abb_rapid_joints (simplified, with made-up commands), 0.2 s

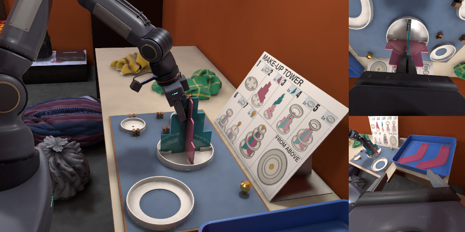R joints 49 -5 -7 115 50 71 66, 354 -364 274, 66 54 -52, 58 -81 -11, 110. L joints 28 25 33 107 -55 42 40, 510 265 146, 36 3 -93, -9 100 0, 4. Torso joints 499. Camera 348 -528 600, 15 86 -49, 99 -15 5
T_ROB_R: MoveAbsJ [49.1,-5.3,-6.7,115.4,50.2,71.0,66.0], v10, fine, tool0;
T_ROB_R: g_MoveTo 110.0;
T_ROB_L: MoveAbsJ [28.4,25.2,32.7,106.8,-55.4,42.0,40.1], v10, fine, tool0;
T_ROB_L: g_MoveTo 3.8;
Set_torso [499.3];

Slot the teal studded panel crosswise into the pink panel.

T_ROB_R: MoveAbsJ [49.1,-5.3,-6.7,115.4,50.1,71.0,66.1], v10, fine, tool0;
T_ROB_L: MoveAbsJ [28.4,25.4,32.6,106.7,-55.4,42.1,40.1], v10, fine, tool0;
T_ROB_L: g_MoveTo 21.8;
